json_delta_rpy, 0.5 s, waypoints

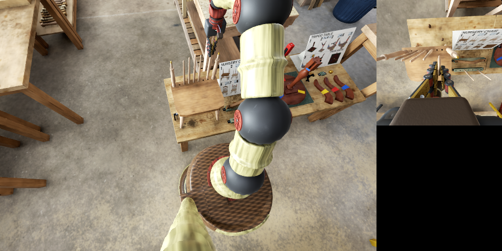R 696 -107 537, -1 0 -100, 0 -100 0, 7. Base. Camera 34 178 1236, 35 -8 -93, -23 -97 0

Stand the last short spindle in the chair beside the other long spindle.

{"arm": {"position": {"x": 26.2, "y": 14.4, "z": -4.5}, "rotation": {"roll": 0.3, "pitch": -0.2, "yaw": 0.0}, "grip": 0.04}}
